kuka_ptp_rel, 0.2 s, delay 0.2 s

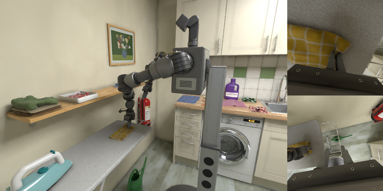R joints 99 25 -118 121 -64 -25 1, 499 -175 1101, 34 4 -94, 3 -100 -4, 36. L joints 72 2 -116 67 -58 -11 -21, 521 64 893, 7 1 -100, 3 -100 -1, 4. Torso joints 948. Base. Camera -137 1072 1451, 44 -87 -23, -89 -46 -1

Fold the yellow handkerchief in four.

R: PTP_REL {A1 0.09, A2 -0.28, A3 0.01, A4 0.18, A5 -0.21, A6 -0.05, A7 0.49}
L: PTP_REL {A1 1.78, A2 7.38, A3 2.95, A4 9.31, A5 3.90, A6 -0.33, A7 -1.04}
L: GRIP(6.5)
